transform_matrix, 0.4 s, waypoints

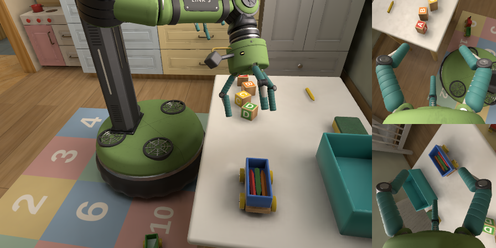R 457 -508 695, 19 -61 -77, -94 11 -33, 102. L 307 71 673, 34 -68 -64, -72 -63 28, 102. Camera 409 -967 1016, -17 77 -61, 98 17 -6
right matrix: -0.290 -0.937 0.194 0.457 -0.781 0.115 -0.613 -0.508 0.553 -0.329 -0.766 0.695; gripper: 0.102
left matrix: 0.599 -0.724 0.343 0.307 -0.368 -0.629 -0.685 0.071 0.711 0.284 -0.643 0.673; gripper: 0.102

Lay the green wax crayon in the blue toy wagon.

right matrix: -0.279 -0.938 0.204 0.455 -0.778 0.096 -0.621 -0.504 0.563 -0.332 -0.757 0.700
left matrix: 0.599 -0.724 0.344 0.306 -0.368 -0.629 -0.684 0.071 0.711 0.283 -0.643 0.673
